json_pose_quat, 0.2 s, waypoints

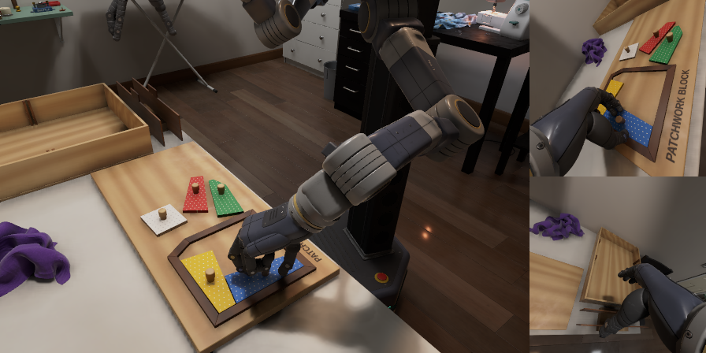R 582 62 289, 0 0 -100, 100 0 0, 96, tips 15 -12 123, 21 106 124, 4 106 125, -13 107 122, -28 104 102. L 456 566 39, 1 -3 -100, -91 41 -2, 36, tips 15 -21 124, 24 -72 126, 6 -72 125, -10 -40 66, -22 -39 59. Camera 579 990 506, -23 -80 -56, -96 28 -1
{"right": {"position": [0.582, 0.062, 0.289], "rotation": [0.000, 0.707, 0.707, -0.002], "gripper": 0.096, "thumb": [0.015, -0.012, 0.123], "index": [0.021, 0.106, 0.124], "middle": [0.004, 0.106, 0.125], "ring": [-0.013, 0.107, 0.122], "little": [-0.028, 0.104, 0.102]}, "left": {"position": [0.456, 0.566, 0.039], "rotation": [0.004, 0.542, -0.841, 0.013], "gripper": 0.036, "thumb": [0.015, -0.021, 0.124], "index": [0.024, -0.072, 0.126], "middle": [0.006, -0.072, 0.125], "ring": [-0.010, -0.040, 0.066], "little": [-0.022, -0.039, 0.059]}}

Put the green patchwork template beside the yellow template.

{"right": {"rotation": [0.001, 0.707, 0.707, -0.001]}, "left": {"position": [0.456, 0.566, 0.041], "middle": [0.006, -0.073, 0.125], "ring": [-0.010, -0.040, 0.065], "little": [-0.021, -0.039, 0.059]}}
